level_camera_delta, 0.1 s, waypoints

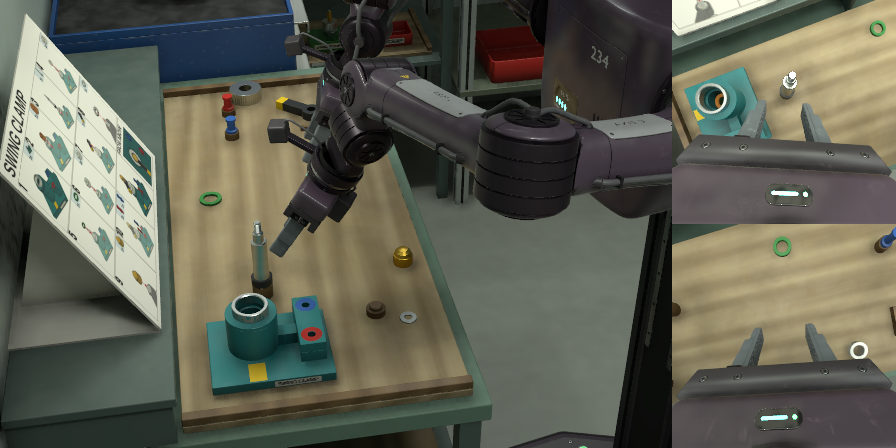R -65 891 1451, -41 91 2, 2 -1 100, 56. L -93 879 1200, -49 86 15, 31 0 95, 46. Base. Camera 1010, -2 58 81, 100 3 0

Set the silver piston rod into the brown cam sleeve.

R504509519501501500500 L497502506500500500500 B500501500
